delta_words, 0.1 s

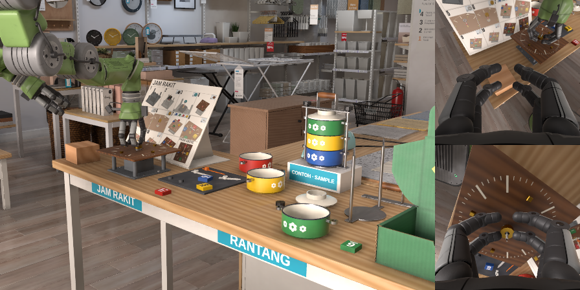R -277 378 1679, 1 100 0, 19 0 98, 16, tips 18 -16 131, 18 16 131, -18 16 131, -18 -18 131. L -533 265 1782, 78 62 13, 17 0 -99, 21, tips 18 18 147, 18 -18 147, -18 -18 147, -18 18 147. Base. Camera 462, 0 22 98, 100 0 0

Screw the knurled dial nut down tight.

R right 4 down 2 away 8 cw 28 close 1t500500499i500500500m500495498r500506499 L right 1 tipaway 0 open 1t500500499i500500499m500500499r500500500 B500500500
